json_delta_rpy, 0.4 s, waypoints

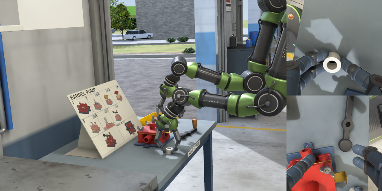R 546 -174 110, -13 3 -99, -94 31 13, 63, tips 0 -41 146, 12 38 147, -12 39 146. L 553 54 18, 0 0 -100, 100 -2 0, 17, tips 0 16 145, 12 -18 146, -12 -18 146. Camera 406 1560 546, 16 -97 -19, -99 -15 -6

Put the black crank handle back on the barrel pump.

{"right": {"position": {"x": -64.5, "y": -24.4, "z": -29.4}, "rotation": {"roll": -1.8, "pitch": -7.4, "yaw": -7.7}, "thumb": {"thumb_x": 0.0, "thumb_y": 0.7, "thumb_z": 0.0}, "index": {"index_x": 0.0, "index_y": 0.4, "index_z": 0.0}, "middle": {"middle_x": 0.0, "middle_y": -0.1, "middle_z": 0.1}}, "left": {"position": {"x": 1.9, "y": -3.6, "z": 23.0}, "rotation": {"roll": 0.0, "pitch": 0.5, "yaw": 0.7}, "grip": 0.01, "thumb": {"thumb_x": 0.0, "thumb_y": -13.3, "thumb_z": -5.4}, "index": {"index_x": 0.0, "index_y": 13.1, "index_z": -4.0}, "middle": {"middle_x": 0.0, "middle_y": 10.6, "middle_z": -3.6}}}
